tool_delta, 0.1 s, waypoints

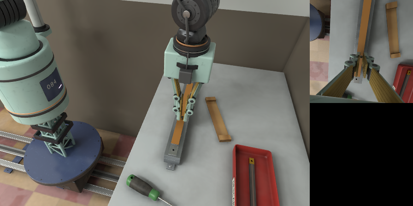R 89 501 487, 0 100 2, 96 0 -27, 8. Camera 600, 0 68 73, 100 1 0

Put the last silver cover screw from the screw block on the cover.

R419496501500498499499
